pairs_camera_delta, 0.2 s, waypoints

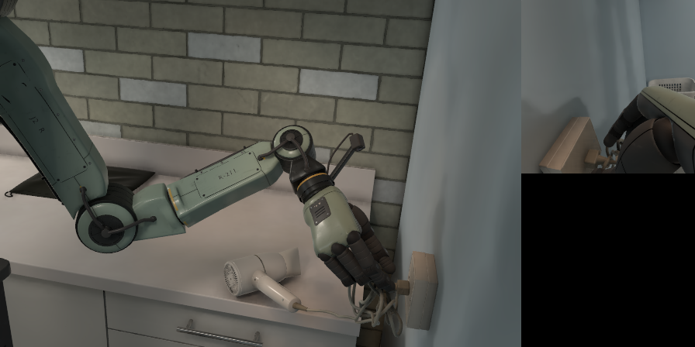R 198 158 827, 68 73 10, -25 35 -90, 19, tips 19 29 149, 20 83 150, 7 53 91, -13 49 80. Camera 671, 4 -93 -37

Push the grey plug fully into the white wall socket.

position x=-16 y=-22 z=-5 grip=+13 thumb thumb_x=+0 thumb_y=-10 thumb_z=+0 index index_x=-1 index_y=+10 index_z=+0 middle middle_x=+0 middle_y=+0 middle_z=-1 ring ring_x=+0 ring_y=+0 ring_z=-1
